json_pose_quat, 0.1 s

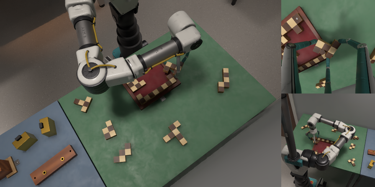R 432 10 61, 2 0 -100, 88 48 1, 85, tips 0 -50 199, 43 23 200, -42 23 200. Base. Camera 796 -373 961, -35 17 -92, 57 82 -7
{"arm": {"position": [0.432, 0.010, 0.061], "rotation": [0.006, 0.508, 0.861, 0.005], "gripper": 0.085, "thumb": [0.000, -0.050, 0.199], "index": [0.043, 0.023, 0.200], "middle": [-0.042, 0.023, 0.200]}, "base": [0.000, 0.000, 0.000]}

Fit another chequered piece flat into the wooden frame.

{"arm": {"position": [0.416, -0.065, 0.061], "rotation": [0.009, 0.616, 0.788, 0.001], "gripper": 0.070, "thumb": [0.000, -0.042, 0.199], "index": [0.018, 0.015, 0.196], "middle": [-0.017, 0.015, 0.196]}}
